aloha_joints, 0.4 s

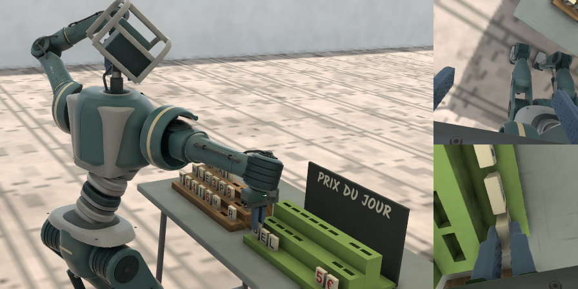R joints 94 95 -113 134 -103 77 -32, 276 -364 70, 0 1 -100, -95 30 1, 11. L joints 157 63 -107 115 137 -115 59, 268 277 434, 1 0 -100, 0 -100 0, 110. Torso joints 383. Base. Camera -1053 -1325 846, 72 62 -31, 66 -75 4
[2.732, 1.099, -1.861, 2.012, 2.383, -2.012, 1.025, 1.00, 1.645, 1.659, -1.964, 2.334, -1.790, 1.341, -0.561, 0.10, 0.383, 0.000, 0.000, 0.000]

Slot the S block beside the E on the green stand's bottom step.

[2.732, 1.098, -1.860, 2.011, 2.384, -2.011, 1.025, 1.00, 1.626, 1.651, -1.978, 2.325, -1.812, 1.316, -0.557, 0.00, 0.383, 0.000, 0.000, 0.000]
